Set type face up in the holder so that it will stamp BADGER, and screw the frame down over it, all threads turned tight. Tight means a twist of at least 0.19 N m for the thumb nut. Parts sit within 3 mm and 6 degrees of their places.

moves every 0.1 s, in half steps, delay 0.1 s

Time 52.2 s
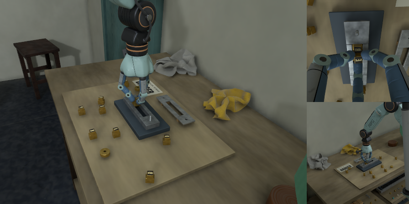C532 R491594408500600501600500494012t500486644i513508646m490507645e447468368

Ri489490493m508493495
Ri488492494m509494495
hold
hold
R498506499
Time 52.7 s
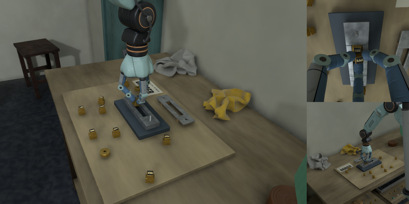C532 R491594408500600501600500494011t500487644i513509646m490508645e447468368

R498498499
R498490499
R500486500t500507497i489493493
Rt500507497i492495495m507497497
R500496500t500505498i494496496m505498498
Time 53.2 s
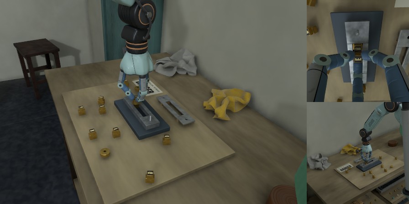C532 R490592408500600501600500494011t500486645i512508646m490506645e446466367

hold
Rt500505498i494495497
hold
R502502497508500503500
R503504492517498504500
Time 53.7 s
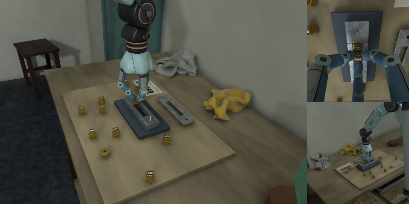C532 R491592408499600503600501494011t500486645i513508646m490506645e447466367

R504504491520498506500
R503502492518498505500
hold
R500500500504500501500
hold
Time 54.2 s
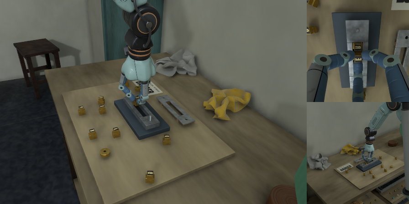C532 R491593407496599515600505496011t500486645i513508646m490506645e448465363

hold
R501504498
R500510500
R500512500t500506497i495494497
R499512502498500499500
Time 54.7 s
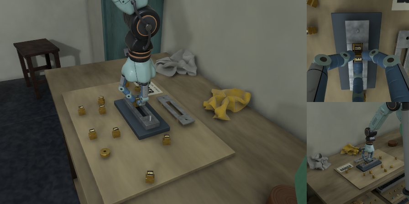C532 R491594407496599516600505496011t500486645i513508646m490506645e449466363

R499512502
R501510503
hold
hold
hold
